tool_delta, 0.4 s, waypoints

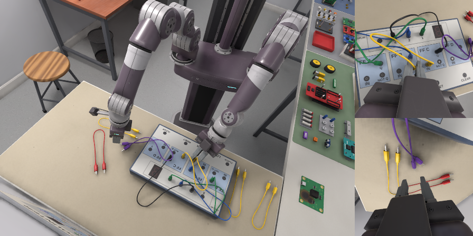R -151 738 384, -17 99 0, 1 0 -100, 34. L 159 720 289, -44 81 -39, -67 0 74, 12. Base. Camera 806, 10 83 55, 99 -12 0

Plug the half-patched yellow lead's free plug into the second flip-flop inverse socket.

R500500500 L492500508500500500488 B500500500
